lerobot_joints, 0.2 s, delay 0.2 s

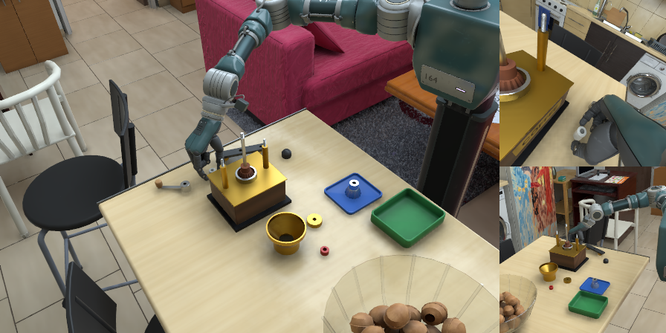R joints 79 71 -92 96 78 -40 33, 582 -308 23, -1 24 -97, 100 0 -1, 16, tips 15 25 125, 16 69 125, 6 43 72, -10 40 65, -21 39 58. Torso joints 675. Camera 1013 424 796, -45 -59 -67, -76 65 -7
{"j1.pos": 78.6, "j2.pos": 71.4, "j3.pos": -91.6, "j4.pos": 95.8, "j5.pos": 78.1, "j6.pos": -39.7, "j7.pos": 33.4, "grip.pos": 16, "thumb_x.pos": 15.0, "thumb_y.pos": 25.2, "thumb_z.pos": 124.5, "index_x.pos": 15.6, "index_y.pos": 68.7, "index_z.pos": 125.2, "middle_x.pos": 6.1, "middle_y.pos": 42.8, "middle_z.pos": 72.0, "ring_x.pos": -9.8, "ring_y.pos": 40.3, "ring_z.pos": 64.8, "little_x.pos": -21.1, "little_y.pos": 38.9, "little_z.pos": 58.3, "t1.pos": 675.2}

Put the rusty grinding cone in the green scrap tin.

{"j1.pos": 79.5, "j2.pos": 71.9, "j3.pos": -90.9, "j4.pos": 96.4, "j5.pos": 78.8, "j6.pos": -41.3, "j7.pos": 33.2, "grip.pos": 17, "thumb_x.pos": 15.0, "thumb_y.pos": 24.0, "thumb_z.pos": 124.5, "index_x.pos": 15.1, "index_y.pos": 69.7, "index_z.pos": 125.2, "middle_x.pos": 6.6, "middle_y.pos": 43.5, "middle_z.pos": 73.6, "ring_x.pos": -9.8, "ring_y.pos": 40.3, "ring_z.pos": 66.2, "little_x.pos": -20.7, "little_y.pos": 39.0, "little_z.pos": 58.4, "t1.pos": 675.2}
